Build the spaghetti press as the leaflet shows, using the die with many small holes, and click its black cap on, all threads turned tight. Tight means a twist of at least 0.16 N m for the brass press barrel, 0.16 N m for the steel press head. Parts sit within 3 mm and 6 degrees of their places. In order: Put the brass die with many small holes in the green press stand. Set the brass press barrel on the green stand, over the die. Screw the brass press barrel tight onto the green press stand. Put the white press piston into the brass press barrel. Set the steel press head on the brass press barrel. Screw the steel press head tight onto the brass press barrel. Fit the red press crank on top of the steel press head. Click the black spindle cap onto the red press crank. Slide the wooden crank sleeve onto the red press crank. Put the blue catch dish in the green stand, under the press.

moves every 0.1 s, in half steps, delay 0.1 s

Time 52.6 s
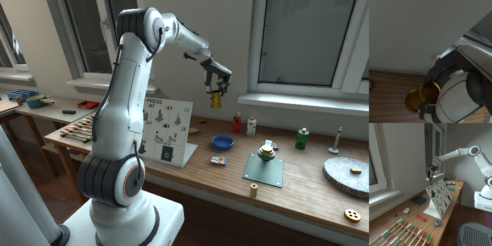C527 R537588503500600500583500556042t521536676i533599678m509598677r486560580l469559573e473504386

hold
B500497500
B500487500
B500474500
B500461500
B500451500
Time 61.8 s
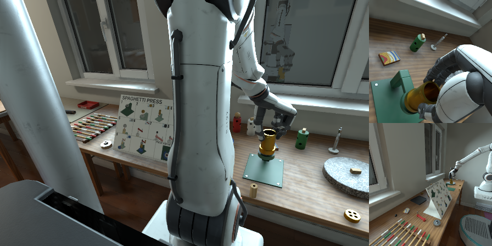C527 R574601413501600498595500532042t521537676i534600678m509600678r485561580l469559572e506488317

R499496498
hold
hold
hold
R499500498
R499502498
R499496498
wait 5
R499496498500506500500t502517496i498489497m500491497
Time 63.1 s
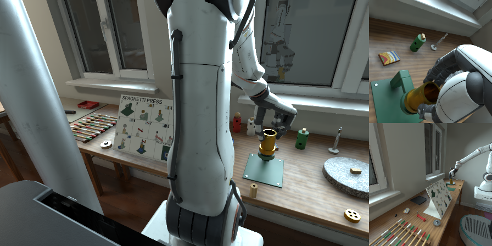C527 R575601413501600498595500532042t521536677i533599678m509599678r485561580l469559572e506488317

R499496498500530500500
R499496498500558500500
R500496500500580500500
R500496500499594498500t502519495i498488497m500490496
R501494502497604500500
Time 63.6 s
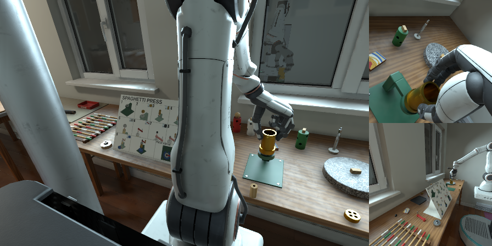C527 R575601413500600499600500493042t521536677i533599678m509599678r485561580l469559572e509489326

R503496500497610500500
R503496500498612501500
R502496499498612501500
R503496498498612501500
R503496498498612501500
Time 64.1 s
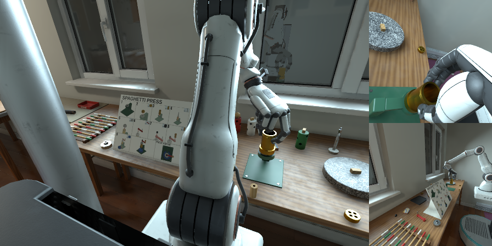C527 R575601414499600500545500411042t521536676i533599678m509598678r485561580l469559572e520499353

R503496498498612501500
R502496496501612502500
R502494496501598502500
R502498496501578502500t502516497i499490498m500492498
R500498497501552502500t501507499i500496499m500497499
